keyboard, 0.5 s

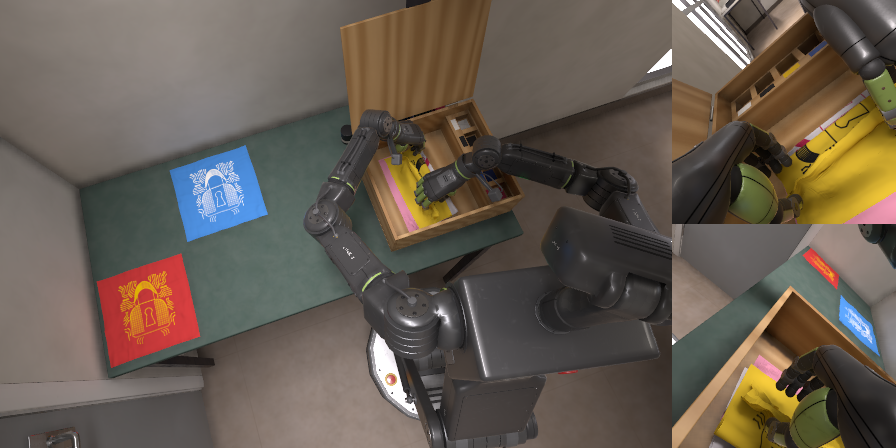R 242 1120 446, -1 100 1, -94 0 -35, 32, tips 15 23 124, 21 71 126, 4 71 126, -13 71 122, -28 73 109. L 175 1120 600, 0 100 -1, -94 0 -33, 33, tips 15 -23 124, 21 -70 126, 4 -71 125, -13 -71 122, -27 -73 109. Base. Camera 1194, -3 95 32, 100 3 0

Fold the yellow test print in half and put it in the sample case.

R> d8 f18 s8 L> d4 f19 x1
